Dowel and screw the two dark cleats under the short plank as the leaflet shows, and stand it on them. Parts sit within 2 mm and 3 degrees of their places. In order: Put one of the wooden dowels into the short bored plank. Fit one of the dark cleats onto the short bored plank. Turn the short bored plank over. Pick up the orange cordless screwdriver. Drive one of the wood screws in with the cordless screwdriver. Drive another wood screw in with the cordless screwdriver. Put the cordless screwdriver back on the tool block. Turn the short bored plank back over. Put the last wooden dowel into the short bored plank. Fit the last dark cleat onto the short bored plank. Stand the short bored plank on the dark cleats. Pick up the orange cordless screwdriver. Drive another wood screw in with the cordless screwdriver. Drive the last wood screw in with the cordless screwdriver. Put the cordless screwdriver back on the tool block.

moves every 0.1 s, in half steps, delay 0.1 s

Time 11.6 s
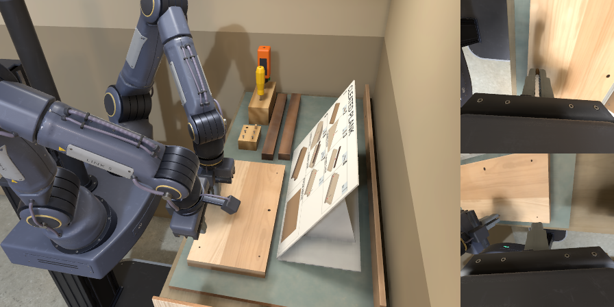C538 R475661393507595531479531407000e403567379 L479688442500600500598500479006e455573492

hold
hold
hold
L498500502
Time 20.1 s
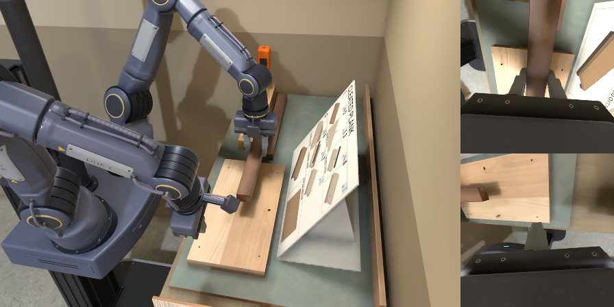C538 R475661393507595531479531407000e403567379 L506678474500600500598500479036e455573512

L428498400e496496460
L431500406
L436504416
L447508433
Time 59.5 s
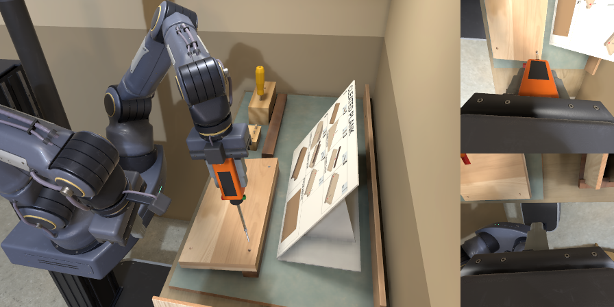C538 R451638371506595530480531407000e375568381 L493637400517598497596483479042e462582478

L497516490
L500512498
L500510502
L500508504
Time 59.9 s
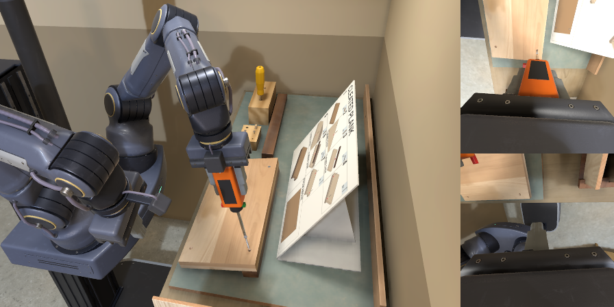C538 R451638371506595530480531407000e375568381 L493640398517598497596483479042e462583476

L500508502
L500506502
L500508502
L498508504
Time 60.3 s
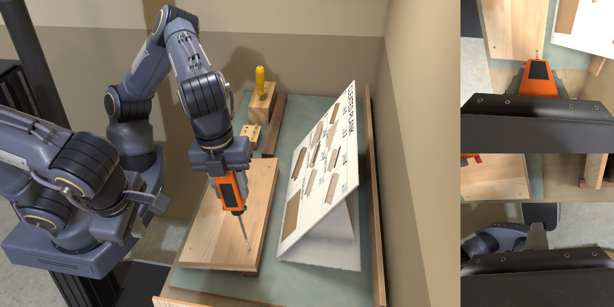C538 R451638371506595530480531407000e375568381 L493642398517598497596483479042e463583476

hold
hold
hold
L498498502
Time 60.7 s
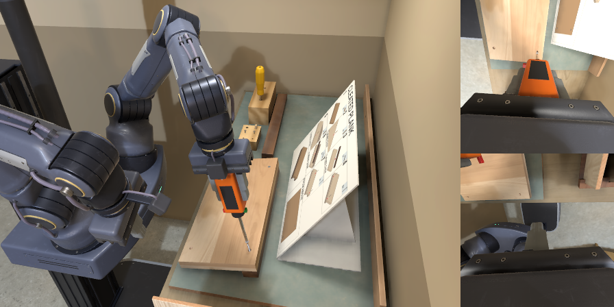C538 R451638371506595530480531407000e375568381 L494644398517598497596483479042e463583476

L500504502
L500510502
L500512502
L500512502
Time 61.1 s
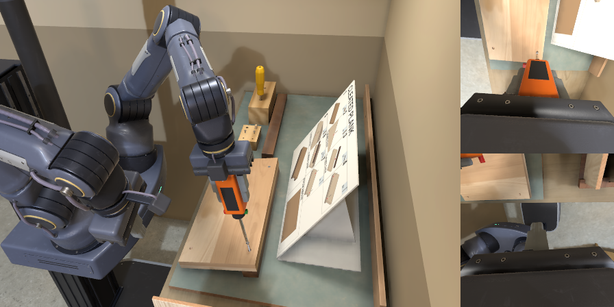C538 R451638371506595530480531407000e375568381 L494645398517598497596483479042e463584476

L500510502
L500510502
L500512502
L502516502
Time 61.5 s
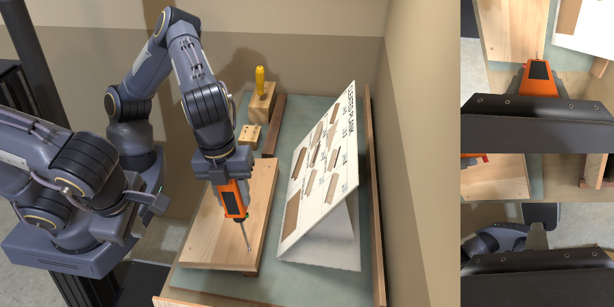C538 R451638371506595530480531407000e375568381 L494648398517598497596482479042e464584475

L504522502
L504524504
L504526504
L504526504
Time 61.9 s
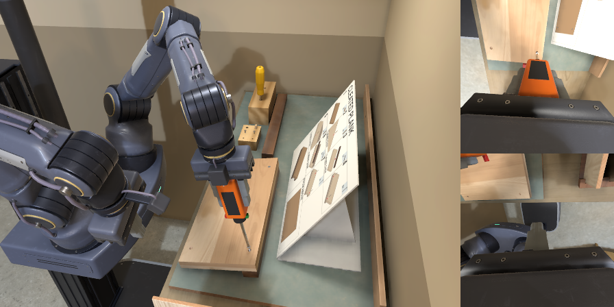C538 R451638371506595530480531407000e375568381 L494648398518598496596482480042e464584475

L504528504
hold
hold
hold
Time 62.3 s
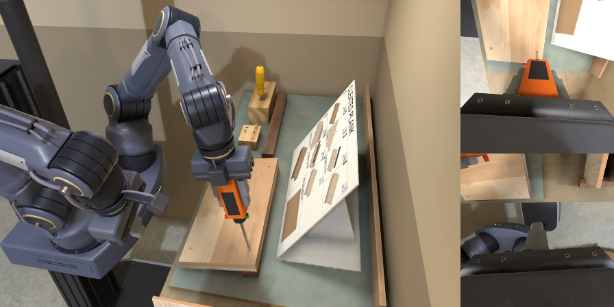C538 R451638372506595530480531407000e375568381 L494648398518598496596482480042e464584475

L504526502
L504526502
hold
hold
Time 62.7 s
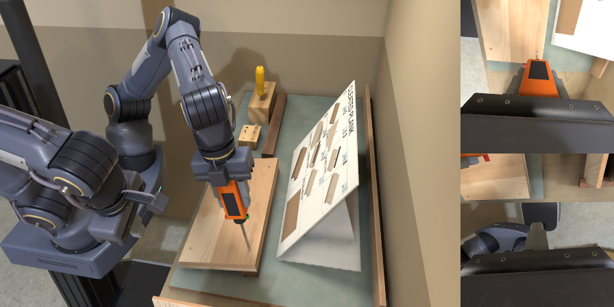C538 R451638372506595530480531407000e375568381 L494648398518598497596482480042e464584475

hold
hold
hold
L504524504
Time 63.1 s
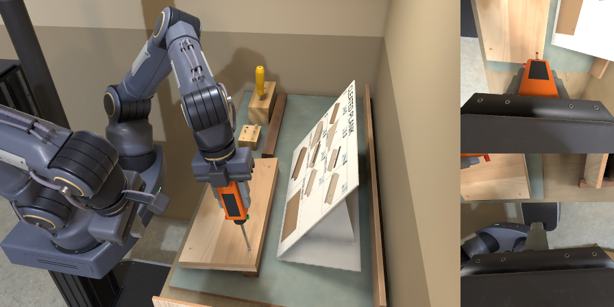C538 R451638371506595530480531407000e375568381 L494649398518598497596482480042e464584475

L504524504
L504526504
hold
L504526502
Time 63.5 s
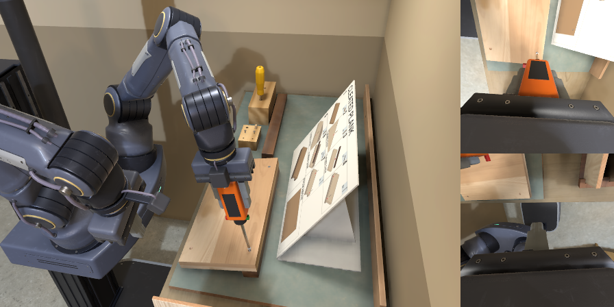C538 R451638371506595530480531407000e375568381 L494649398518598497596482480042e464584475

L504528502
hold
hold
L504528504
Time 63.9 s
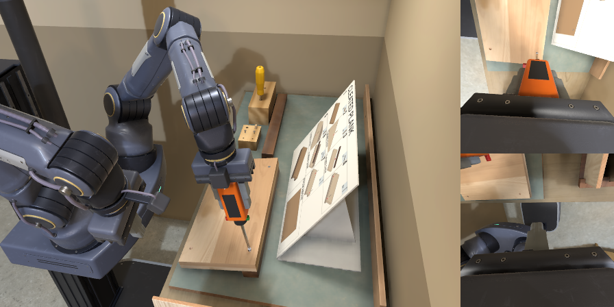C538 R451638372506595530480531407000e375568381 L495650398518598497596482480042e464585475

hold
hold
hold
L504528502
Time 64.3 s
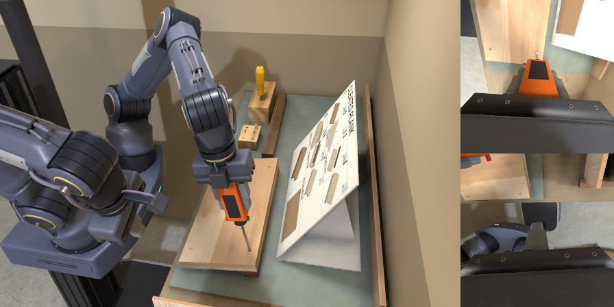C538 R451638371506595530480531407000e375568381 L495650398518598496596482480042e464585475

hold
hold
L504528504
hold
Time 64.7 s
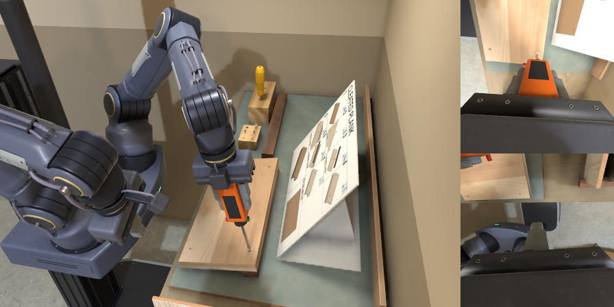C538 R451638371506595530480531407000e375568381 L495650398518598497596482481042e464585475

L504528504
hold
hold
L504528504
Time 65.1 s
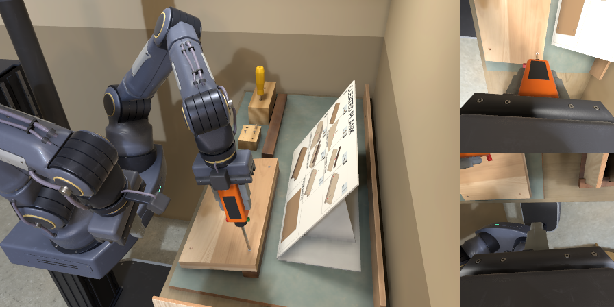C538 R451638371506595530480531407000e375568381 L495651398518598496596482481042e464585475

hold
L504528504
hold
hold
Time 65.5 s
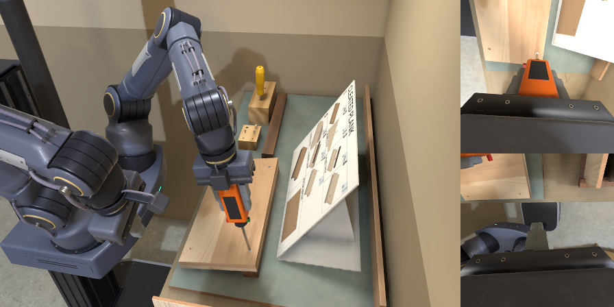C538 R451638372506595530480531407000e375568381 L495651398518598496597482482042e464585475

L504528502
hold
hold
L504530504
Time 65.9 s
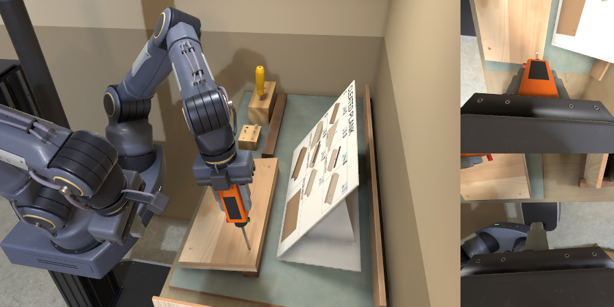C538 R451638372506595530480531407000e375568381 L495651398518598497597482482042e464585475

hold
hold
L504520504
L502508504
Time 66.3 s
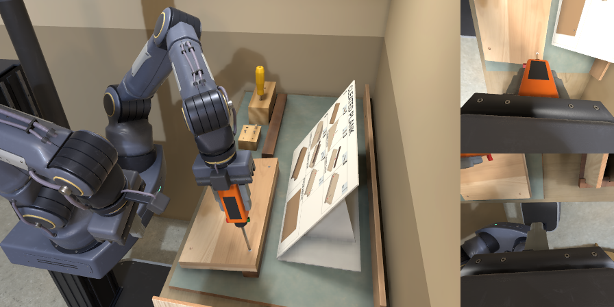C538 R451638372506595530480531407000e375568381 L495651398518598496597482481042e464585475

L497486506
L492462517
L490450545
L491456575500500502500
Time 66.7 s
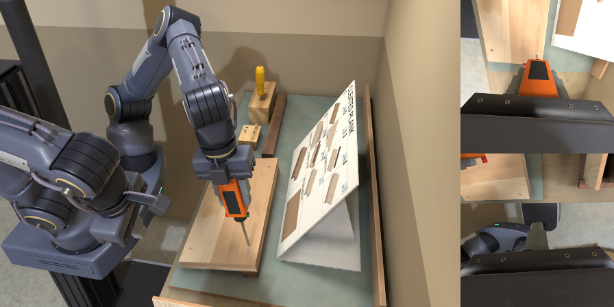C538 R451638371506595531480531407000e375568381 L494646400517598497596483479042e464584476

L494474605500500504500
L498486625503500506500e486466606
L499492633e479470611
L499492633500500504500
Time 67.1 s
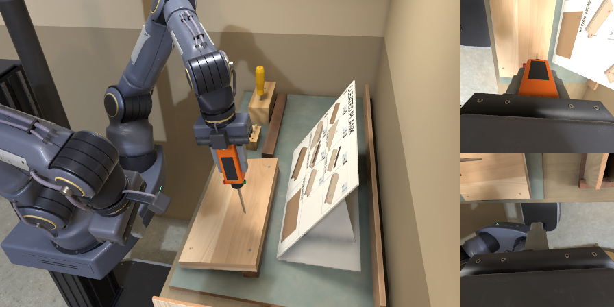C538 R451638371506595530480531407000e375568381 L494642422515599498597485479042e460576494

L499492637501500506500
L499492635503500506500
L499494635503500506500
L499494633
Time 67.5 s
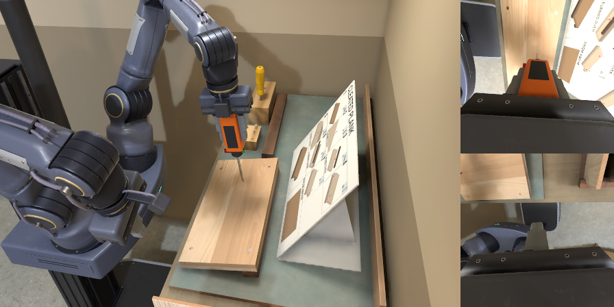C538 R451638371506595531480531407000e375568381 L494641449511599498597488479042e451571515

L501494635500500504500
L499492633503500506500
L499492633503500506500
L499494631502500504500
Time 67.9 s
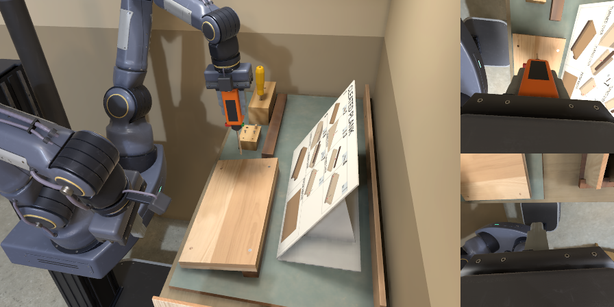C538 R451638372506595530480531407000e375568381 L494640477508600499597492478042e435568529

L501494633502500504500
L499492635503500506500
L501492631
L501492633500500504500
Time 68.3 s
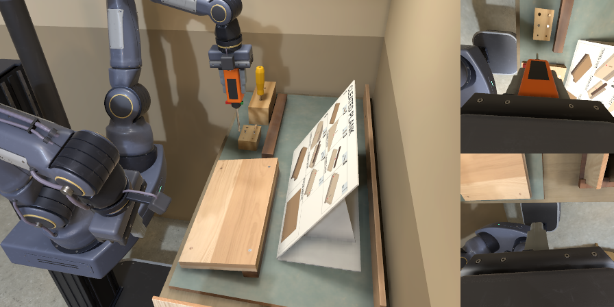C538 R451638372506595530480531407000e375568381 L495639504505600500597495478042e422567533

L499494631502500504500
L500494629502500504500
L503494630502500504500
L507492630502500504500
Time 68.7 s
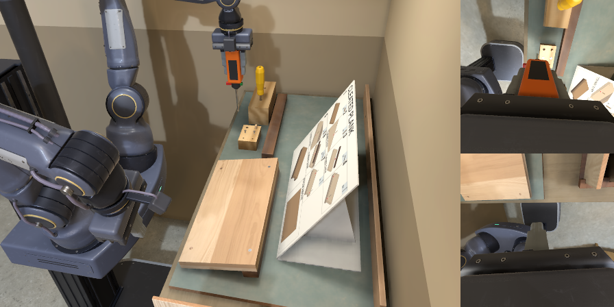C538 R451638372506595530480531407000e375568381 L495638531502600500598498478042e416567533

L512494623
L520496619
L525496616
L529496610
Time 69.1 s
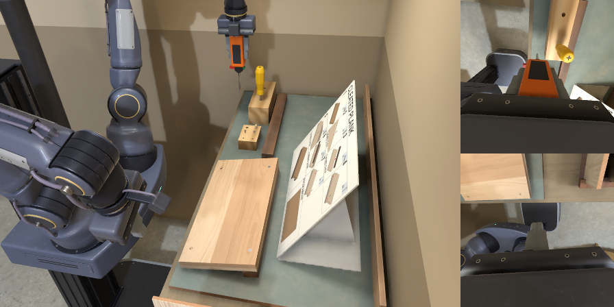C538 R451638372506595530480531407000e375568381 L498638556500600500598500478042e422567533

L539498595
L553504573
L569508546
L577510529e577540527
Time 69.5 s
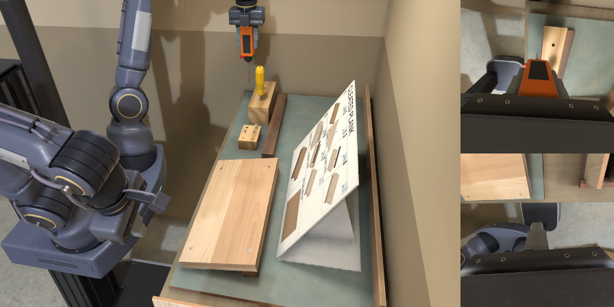C538 R451638372506595530480531407000e375568381 L508638575500600501598500478042e436571537

L564508514500500500500
L543506510
L520500502
hold
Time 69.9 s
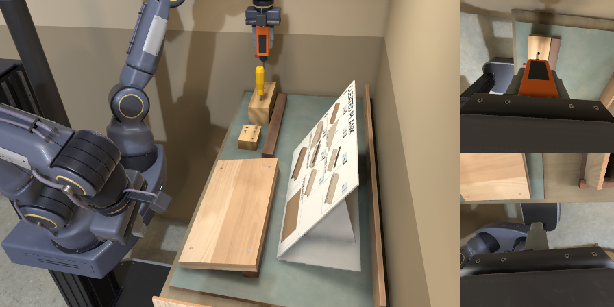C538 R451638372506595530480531407000e375568381 L520641578500600500598500478042e450578541

hold
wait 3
L498496498
L498496496
hold
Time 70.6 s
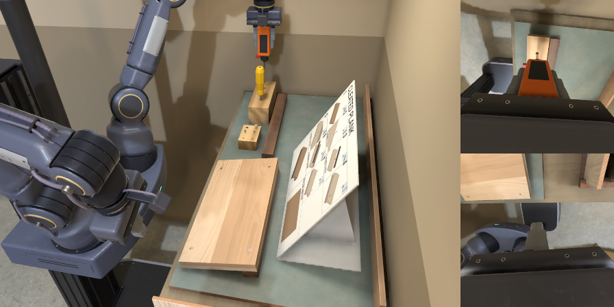C538 R451638372506595530480531407000e375568381 L520641578500600500598500478042e450579541

hold
hold
L497504494
L495512490
L495516490
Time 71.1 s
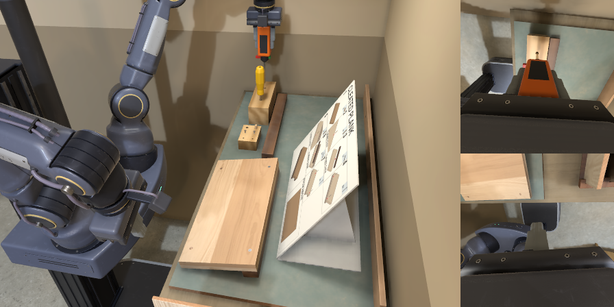C538 R451638372506595530480531407000e375568381 L520641577500600500598500478042e450579541

L496514496
L498514498
L498516500
L498526500
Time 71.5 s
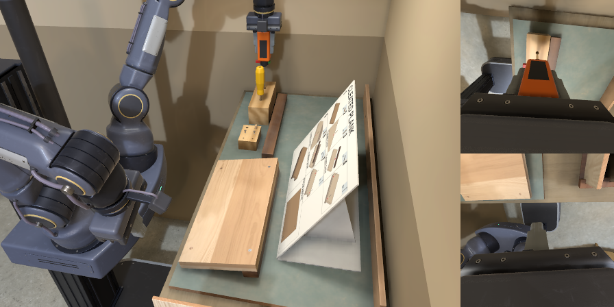C538 R451638372506595530480531407000e375568381 L520645576500600500598500478042e450578541

L498536500
L498546498
L498550498
L496542498
